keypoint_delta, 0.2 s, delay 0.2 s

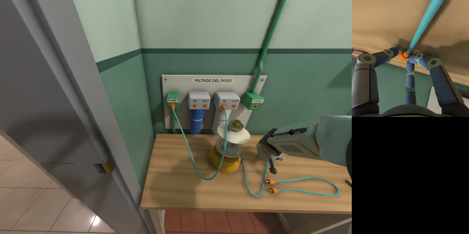R 472 508 401, 46 78 42, -70 4 71, 18, tips 0 -36 147, 4 2 144, -9 6 147. Base. Camera 523, 0 57 82, 100 0 0

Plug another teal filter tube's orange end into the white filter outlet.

R500500500496500504504500496t500509500i499501500m501499500 B500500500
